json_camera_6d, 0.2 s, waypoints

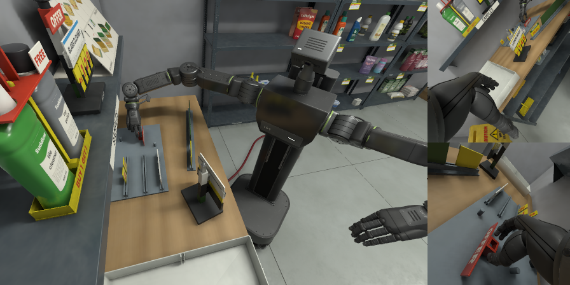R -371 -52 1027, -11 72 69, 27 69 -68, 35, tips 12 16 105, 20 64 105, 6 64 105, -8 34 55, -18 33 50. L 378 209 487, -7 72 69, 100 8 2, 81, tips 13 10 103, 18 -89 104, 3 -90 105, -11 -90 102, -24 -88 86. Base. Camera 1609, 7 -71 -70
{"right": {"position": [-0.371, -0.052, 1.027], "rotation": [0.958, -0.113, 0.264, 0.267, 0.687, -0.675], "gripper": 0.035, "thumb": [0.012, 0.016, 0.105], "index": [0.020, 0.064, 0.105], "middle": [0.006, 0.064, 0.105], "ring": [-0.008, 0.034, 0.055], "little": [-0.018, 0.033, 0.050]}, "left": {"position": [0.378, 0.209, 0.487], "rotation": [0.037, -0.691, 0.722, 0.997, 0.078, 0.023], "gripper": 0.081, "thumb": [0.013, 0.010, 0.103], "index": [0.018, -0.089, 0.104], "middle": [0.003, -0.090, 0.105], "ring": [-0.011, -0.090, 0.102], "little": [-0.024, -0.088, 0.086]}, "base": [0.000, 0.000, 0.000]}

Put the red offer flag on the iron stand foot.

{"right": {"position": [-0.372, -0.043, 1.035], "rotation": [0.960, -0.103, 0.262, 0.259, 0.685, -0.681], "gripper": 0.028, "thumb": [0.012, 0.020, 0.105], "index": [0.020, 0.060, 0.105], "middle": [0.006, 0.059, 0.105], "ring": [-0.008, 0.034, 0.055], "little": [-0.018, 0.033, 0.049]}, "left": {"position": [0.378, 0.209, 0.487], "rotation": [0.038, -0.692, 0.721, 0.997, 0.079, 0.024], "gripper": 0.081, "thumb": [0.013, 0.010, 0.103], "index": [0.018, -0.089, 0.104], "middle": [0.003, -0.090, 0.105], "ring": [-0.011, -0.090, 0.102], "little": [-0.024, -0.088, 0.086]}, "base": [0.000, 0.000, 0.000]}
